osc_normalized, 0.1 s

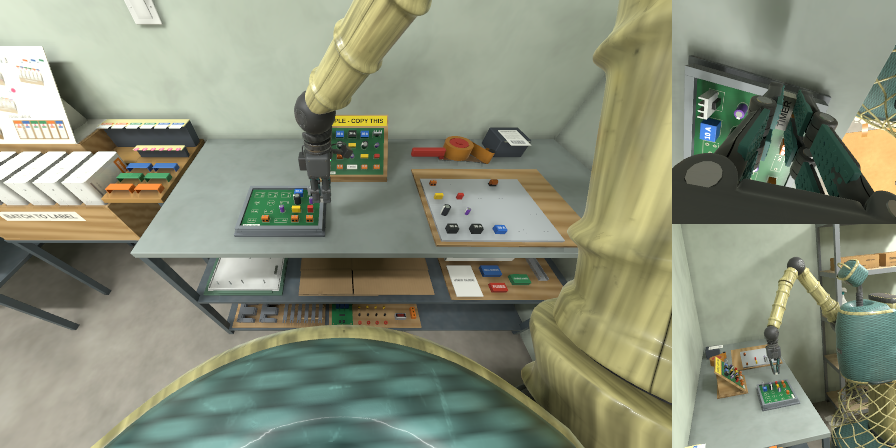R 626 -2 103, -1 -1 -100, -100 8 1, 13. Base. Camera 128 -6 554, 65 -5 -76, -7 -100 0

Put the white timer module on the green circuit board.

[-0.019, 0.138, -0.002, 0.000, 0.000, 0.000, 1.00, 0.000, 0.000, 0.000]
